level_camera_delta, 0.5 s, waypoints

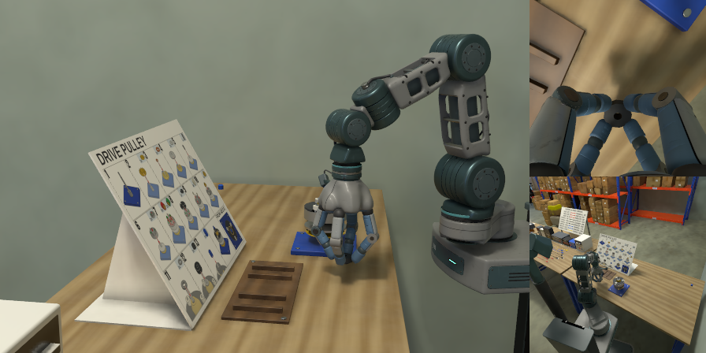R 167 417 1221, 1 100 0, 92 0 -39, 29, tips 0 -24 156, 23 0 157, 0 24 157, -25 0 157. Base. Camera 473, 0 21 98, 100 -1 0

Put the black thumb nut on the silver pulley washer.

R489383636500500500485t500513494i477500488m500478489r521500489 B500500500
